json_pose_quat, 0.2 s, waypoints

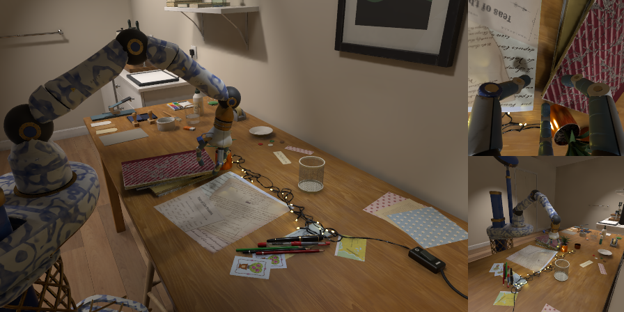R 423 -354 807, -4 28 -96, 82 56 13, 60, tips 0 -37 147, 32 18 147, -35 20 149. Camera -615 -768 1349, 87 28 -42, 29 -96 -4
{"arm": {"position": [0.423, -0.354, 0.807], "rotation": [0.083, -0.456, -0.878, -0.118], "gripper": 0.060, "thumb": [0.000, -0.037, 0.147], "index": [0.032, 0.018, 0.147], "middle": [-0.035, 0.020, 0.149]}}

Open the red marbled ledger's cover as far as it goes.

{"arm": {"position": [0.423, -0.362, 0.795], "rotation": [0.083, -0.455, -0.878, -0.120], "gripper": 0.058, "thumb": [0.000, -0.038, 0.147], "middle": [-0.033, 0.019, 0.147]}}
